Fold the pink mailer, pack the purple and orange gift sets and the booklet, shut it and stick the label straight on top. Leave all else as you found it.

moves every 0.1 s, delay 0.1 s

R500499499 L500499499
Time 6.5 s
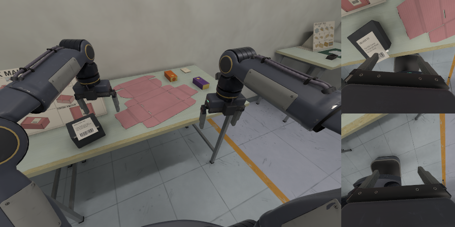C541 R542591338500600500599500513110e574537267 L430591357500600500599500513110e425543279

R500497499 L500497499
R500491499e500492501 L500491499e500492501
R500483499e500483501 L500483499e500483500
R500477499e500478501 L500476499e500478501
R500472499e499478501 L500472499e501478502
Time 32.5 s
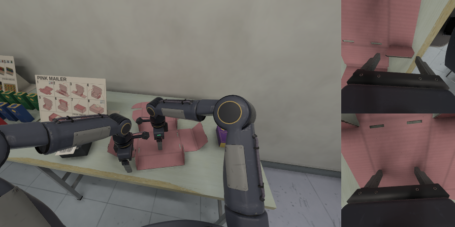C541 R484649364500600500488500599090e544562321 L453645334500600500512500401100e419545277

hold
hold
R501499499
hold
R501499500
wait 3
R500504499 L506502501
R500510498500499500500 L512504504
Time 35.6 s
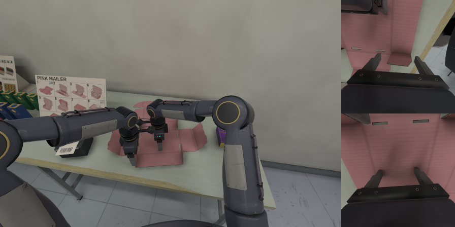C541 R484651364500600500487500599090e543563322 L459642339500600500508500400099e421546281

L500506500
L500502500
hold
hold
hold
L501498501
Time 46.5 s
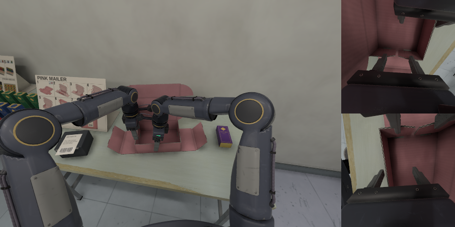C541 R481638356483598497494502600080e551555315 L456634366501600501507501400062e425554296

R539484508494533500460e522490484
R550498511491541501460
R551499512491542501460
R550498511491542501460
R549498510491542501463
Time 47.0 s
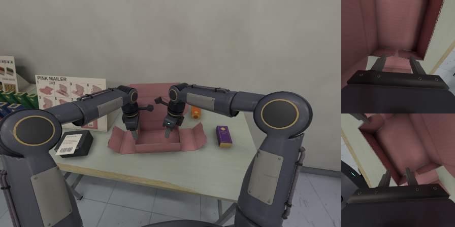C541 R499627360480598498547511588037e561549305 L456634366501600501507501400066e425554297

R549498511491542501500 L499507500
R550498511491542501500
R551498512491542501500
R550499511491539501500
R544503510494524502500
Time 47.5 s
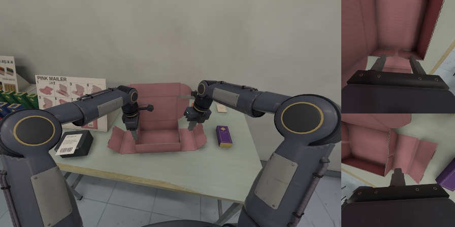C541 R526626366477597498593523528000e569547299 L456634366501600501507501400067e425554297

R542508510498510503500
R539511510500501503500
R535513508500499503500
R526522505
R515528502
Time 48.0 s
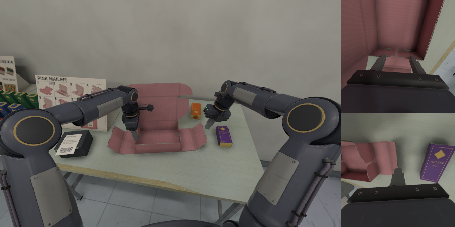C541 R547631372471596498596529506000e575549299 L456634366501600501507501400067e425554296

R505524500500500500500
R501514499500500501500
R498507499
R498503500500500501500
R499501500
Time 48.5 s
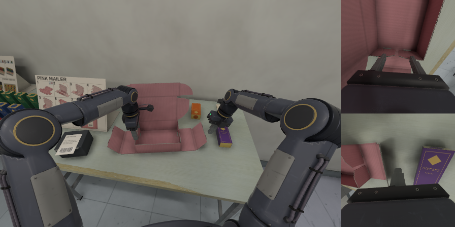C541 R551641372470595498595531506000e577553303 L456634366501600501507501400067e425554296

hold
hold
R493510500500500505500
R486520500500500510500
R482523500499500514500
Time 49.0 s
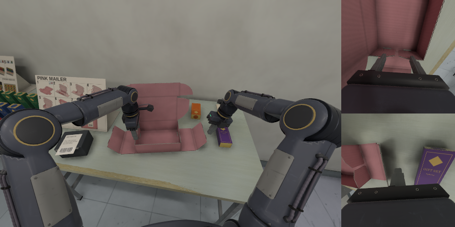C541 R550642373467594498594533506000e578554304 L456634366501600501507501400067e425554297

R480517499499500515500
R477511498499500517500
R475504498500500516500
R481500499500500511500
R487499499
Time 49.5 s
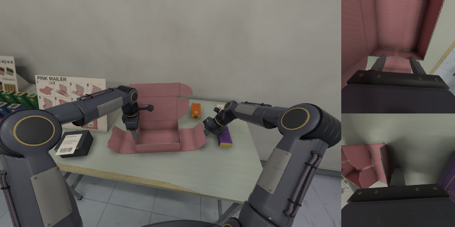C541 R539650372443582496582557505000e584561309 L456634366501600501507501400067e424554296

R492495498500500502500
R494490499500500501510
R496486499
R495483499500500500525
R494481499
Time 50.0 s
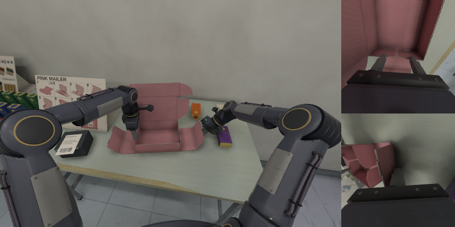C541 R535647372438579496579562505000e584561308 L456634366501600501507501400067e424554296

R491479499
R484478499
R478478498
R474480498
R472484498
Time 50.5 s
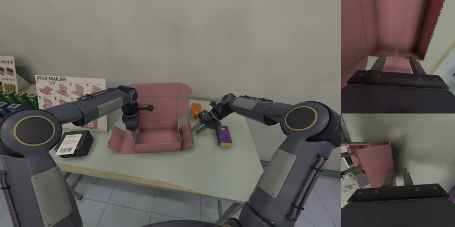C541 R529637372439579496579562505025e581556305 L456634366501600501507501400067e425554296

R471488498 L499507499
R470492498
R474498499500500497500
R479502500501500494505
R484507502506501490500
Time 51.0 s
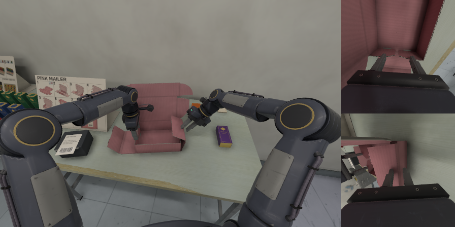C541 R515631371440580496579560505025e575554306 L456634366501600501507501400067e425554296

R488512504510501487508
R492514505513501486500
R496515505513502486500
R499514504514503485500
R500513503514503485500
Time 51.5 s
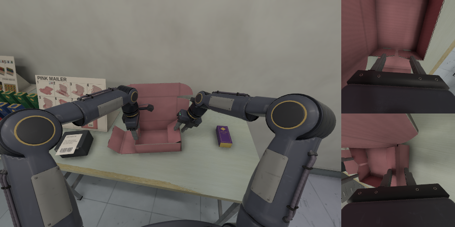C541 R509636373457590511590542512034e567550304 L456634366501600500507500400067e425554297

R501511502513504486500
R501511502513504486495
R502508502513505486500
R503507501513505487491
R505506501513506488500
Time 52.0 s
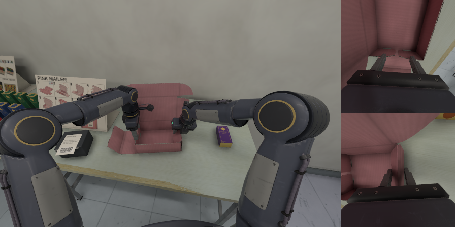C541 R509642374481592535598515512034e555544299 L456634366501600500507500400067e425554297

R505506500511505490500e468494490
R504503500507503494500e480497494
Re492499498
R503501500500501499500
R502501499500501499484
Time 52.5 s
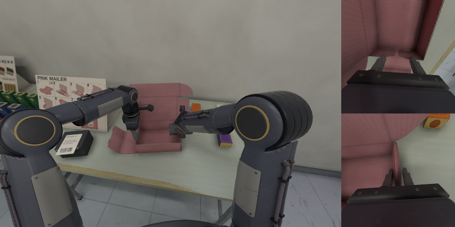C541 R510644374496586550600501507026e543541294 L456634366501600500507500400067e425555297

hold
hold
hold
hold
hold
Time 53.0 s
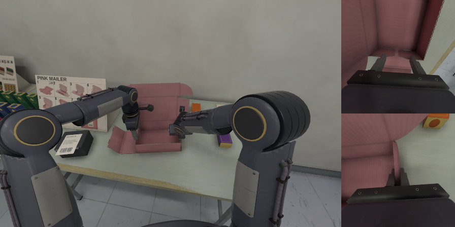C541 R510644374497586550600500506011e542541294 L456634366501600500507500400067e425554296

hold
hold
R502501500
R502506500
R502511500
R501515499
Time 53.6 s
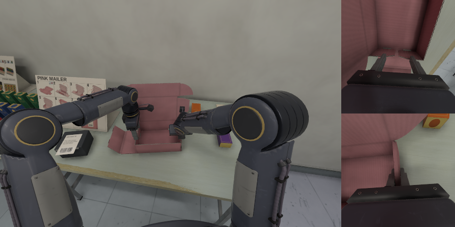C541 R510645374497586551600500506012e541541295 L456634366501600500507500400067e425555297

R501515499
R501515499
R501516499
R501517499
R501517500
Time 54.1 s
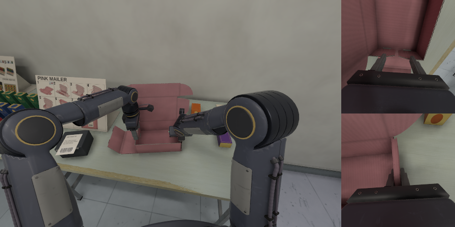C541 R511648375497587550600499506012e539542297 L456634366501600500507500400067e425555297

hold
R501512500501500501507
hold
R501511501502500500500
hold
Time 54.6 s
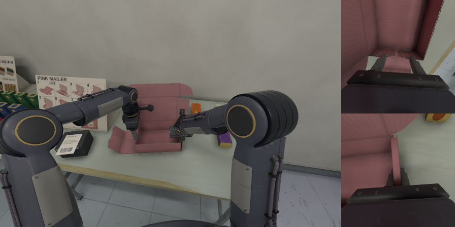C541 R511649374497588548600500506013e540543298 L456634366501600500507500400066e425555297

hold
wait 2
R501508501 L497493501500501495497
R501505501 L494482502500498491460
R501504501 L486481501499483491460
L480490498495467494460
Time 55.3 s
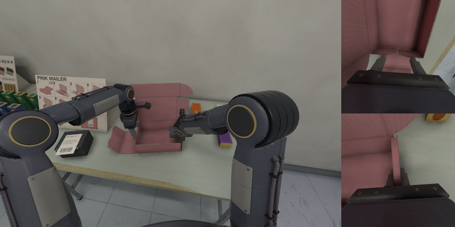C541 R511649374497588548600500506013e540543297 L455631366508600500508500400068e422554295

L476496498493459496460
L475499499493457497460e492500496
L475498499493458497500
L475498498493458497500
L475498498493457497500
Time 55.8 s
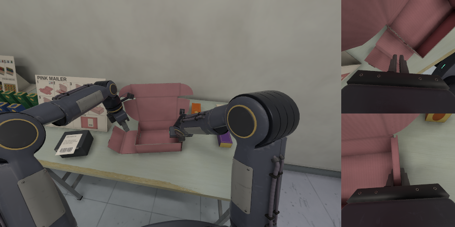C541 R511649374497588548600500506013e540543297 L443628366517599498569487428000e418553292

L476499499493458496500
L475498500493458496500
L474499499493461496500
L464506498495475495500
L456514497498491495500
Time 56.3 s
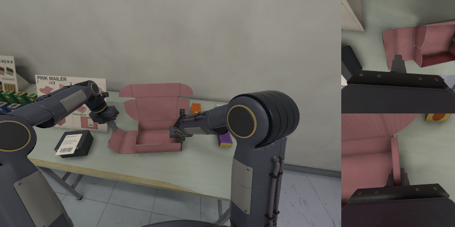C541 R511649374497588548600500506013e540543297 L429627366524597501597476498000e416552288

L464525497500499496500
L482530498
L495524499
L500513499500500499500
L502506499
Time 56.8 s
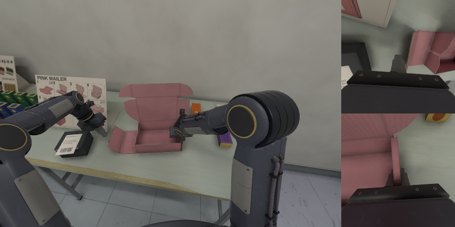C541 R511649374497588548600500506013e541543297 L415639365530596502595470506000e409557290

L502504500
hold
hold
hold
L507510499501500495500
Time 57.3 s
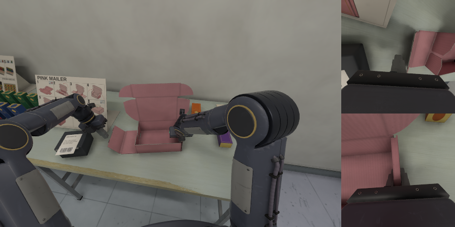C541 R511649374497588548600500506013e540543297 L415641365530595502595470506000e409558291

L514520500501500490500
L517522500501500486500
L520517501501500484500
L523510500501500483500
L525504501501500484500
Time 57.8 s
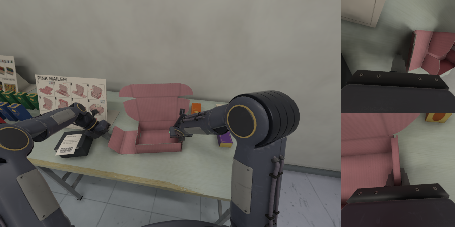C541 R511649374497588548600500506013e540543297 L423650365550587503586450506000e404564293

L520500501501500489500
L513499500
L508495499500500498500
L506490500500500499510
L505486500
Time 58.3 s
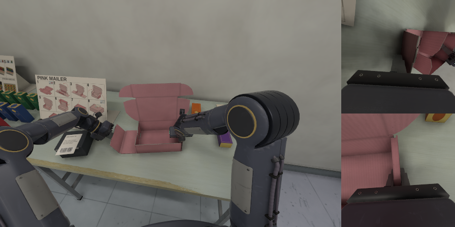C541 R511649374497588548600500506013e541543297 L430649366561579504579439505000e401567294

L506483500500500500525
L507480499
L510478499
L517478500
L523478500
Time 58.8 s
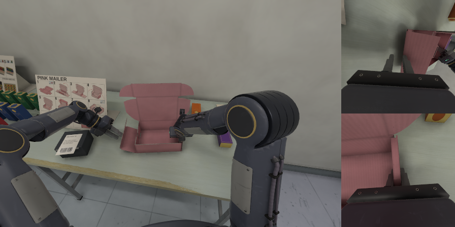C541 R511649374497588548600500506013e540543297 L433640366561579504579439505025e403563292

L528480501
L530483501
L531487501
L530492501
L526498502500500503500
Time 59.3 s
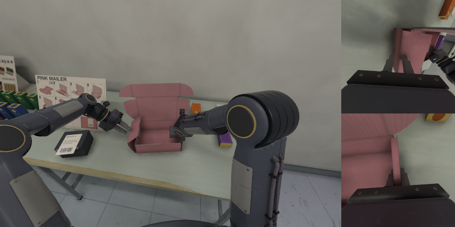C541 R511649374497588548600500506013e540543297 L447632367561579504579439505025e408558291

L521502503501500506505
L515507504504500510500
L511511505508499514508
L506513506511498516500
L504514505512498516500
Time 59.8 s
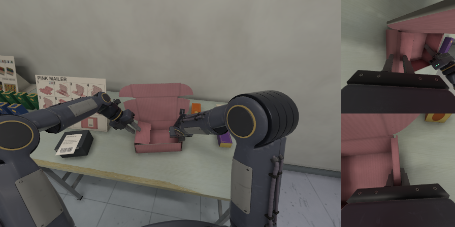C541 R511649374497588548600500506013e540543297 L456634369548587510587452502034e415555291

L502514504512498516500
L500513503511497515500
L499511502511496515500
L499509502511496515494
L498508501511495515495
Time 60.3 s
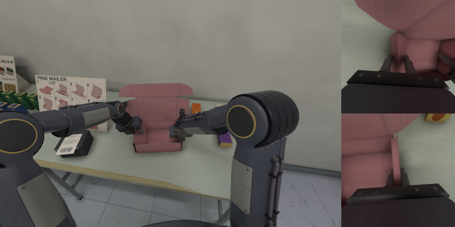C541 R511649374497588548600500506013e540543297 L457640371523593530597476499034e424548288

L497507501512494515491
L495506500512494514500
L495505500510495511500
L496504499506497507500
hold
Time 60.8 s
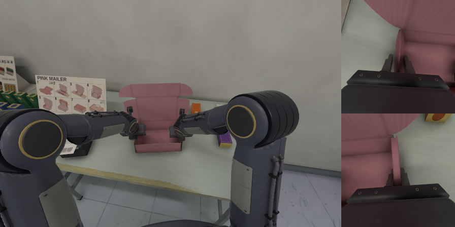C541 R511649374497588548600500506013e540543297 L455643371499587549600498506027e440543284

hold
L498501499500500501484
hold
hold
hold
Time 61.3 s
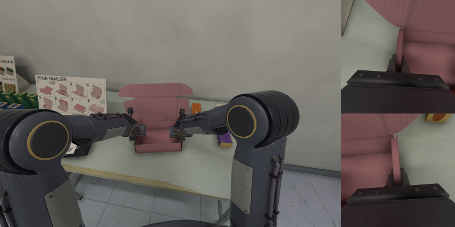C541 R511649374497588548600500506013e540543297 L455644371497586550600500506011e443542284

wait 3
L500500500
L500501500
L500506500
L500511499
L500515499
L501517499
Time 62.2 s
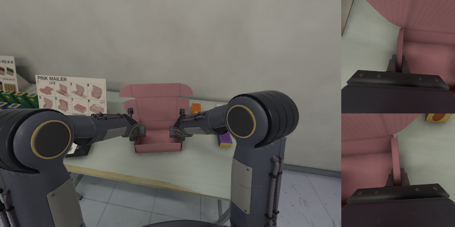C541 R511649374497588548600500506013e540543297 L455645371497586550600500506012e443543285

L501515499
L501516499
L501517499
L501517499
hold
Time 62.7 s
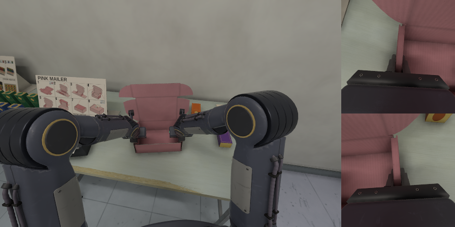C541 R511649374497588548600500506013e540543298 L455648372496587550600501506013e445544287

hold
R501500501502500500519 L501503500502500499519
R501495501 L501496500
R501491501 L501491500
R500489500 L500489500
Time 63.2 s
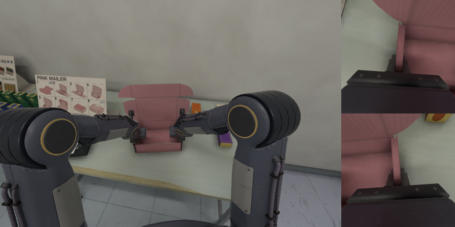C541 R511648374497588548600500506013e541542296 L455648371497588548600500506013e444544286

L500492499
R500497499
hold
hold
hold
hold
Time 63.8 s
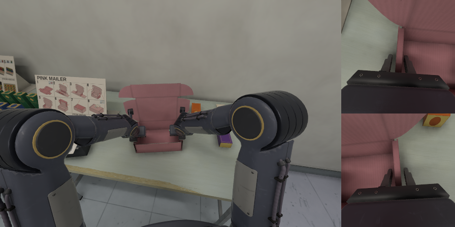C541 R511646374497587550600500506032e541541295 L455646371497587550600500506032e443543284

hold
L500499499
R500496499e501497502 L500496499e498497502
R500490499e501491502 L500490499e498491502
R500483500e500484502 L500483500e500484502
R499478499e500480501 L500477499e500480501
R500473499e502477499 L500472499e498477499
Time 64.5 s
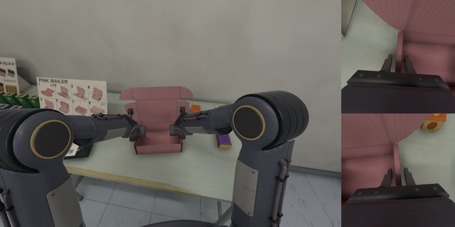C541 R511645374497587550600500506032e542543295 L455645371497586550600500506032e443544284

R500473499e502477499 L500473499e498478499
R500476500e501478500 L500476500e499479501
R500479499e500480502 L500479499e500480502
R500479499e499479501 L500479499e501479502
R500477499e500478500 L500477499e500479501
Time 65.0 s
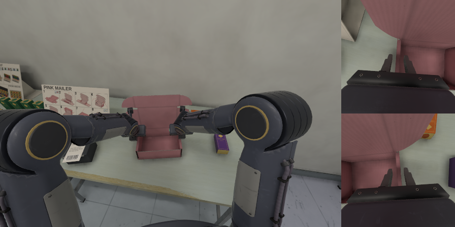C541 R511644374497587550600500506032e543542294 L455644371497587550600500506032e442544283

R500477499e500479501 L501477499e500479501
R500478499e500479501 L500479499e500480502
R500479499e499479501 L500479499e501479502
R500479499e499479501 L500479499e501479502
R500478499e499479501 L500477499e500479501
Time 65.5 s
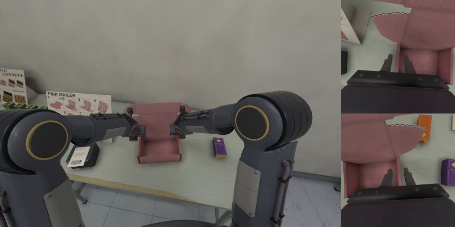C541 R511644374497587550600500506032e543542294 L455644371497587550600500506032e442543283

R500479499e498479502 L500479499e501479502
R500484499e496481504 L500485499e503481505
Re496489504 L500493499e502490505
hold
hold
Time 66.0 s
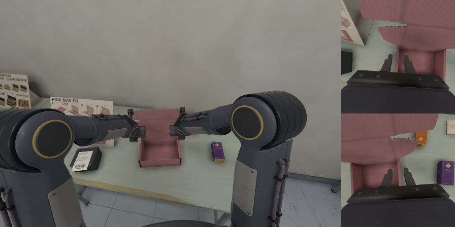C541 R511646374497587550600500506032e541542295 L455646371497587550600500506032e443543284

hold
R500498499 L501498499
R501499499500500500540
R515503499498502500540 L494500488497500500500
R534508499495504500540 L486502472494499500500
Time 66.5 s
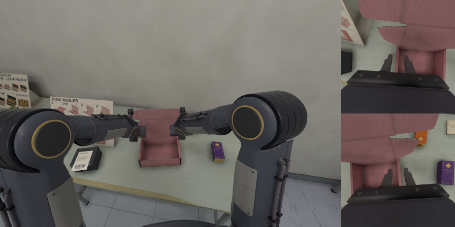C541 R511646374497587549600500506032e542542295 L455646370497587550600500506032e443543284

R552513498492506500540 L478504457491498499500
R564516498490507500540 L474505447489498499500
R569518498489507500540 L472505444487497499500
R570518498489508501532 L471505443487497499500
R570519498489508501500 L470505442487498499500
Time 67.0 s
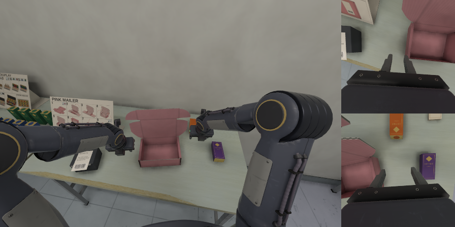C541 R541654374502594535600500495072e557544299 L442648347497594533599500510032e432539273

R568518498489508501500 L471505442487498499500
R558515498492506501500 L475504451490498499500
R543510499496503500500 L482503465494499499500
R525505499498501500500 L489501479
R512502499 L494500489
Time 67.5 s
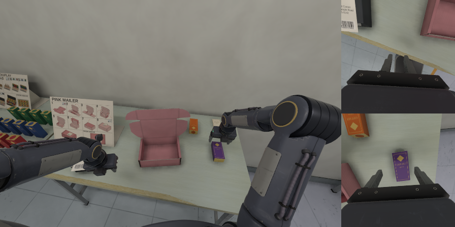C541 R570662374503598521599500485090e571551304 L430651323498598518599500512032e422537259

hold
R501500499 L499500498
hold
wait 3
R500522499500497500500
R500545498500494500500
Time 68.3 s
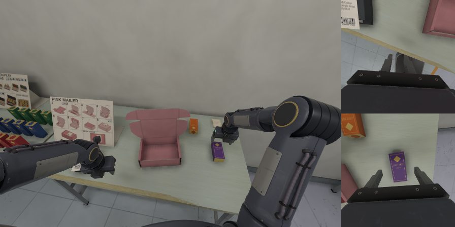C541 R572663373503598521599500484090e573552304 L429651322498598517599500512032e422537257

R500552498500495500500
R500542499
R499529499
R500518498501500500463
R500507499
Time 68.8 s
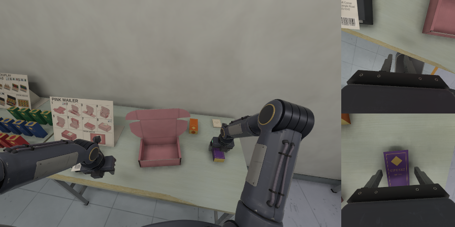C541 R572684373502598520600500490090e573563316 L429651321498598517599500512032e422537257

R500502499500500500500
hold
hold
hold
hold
